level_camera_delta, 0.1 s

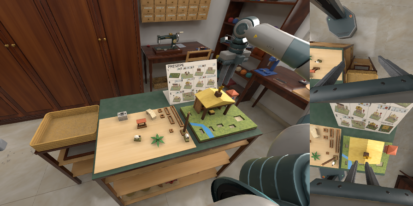R 368 359 569, 1 100 0, 97 -1 25, 27. L -468 297 136, 0 100 0, -89 0 -45, 128. Base. Head -27 41. Camera 1447, 0 66 75, 100 0 0

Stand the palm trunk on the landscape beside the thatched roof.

R444504463499500501500 L500500500 B500500500
